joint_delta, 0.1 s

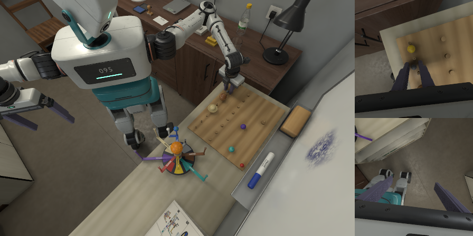R joints 127 61 -88 128 -53 105 -107, 283 -233 275, 0 0 -100, 0 -100 0, 128. L joints 92 134 -104 127 70 -86 -67, 116 573 25, -10 18 -98, 88 47 0, 28. Torso joints 367. Base. Camera 636 200 785, -47 5 -88, 19 98 -5

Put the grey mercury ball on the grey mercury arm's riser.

L500501501500500500500472 B500500500
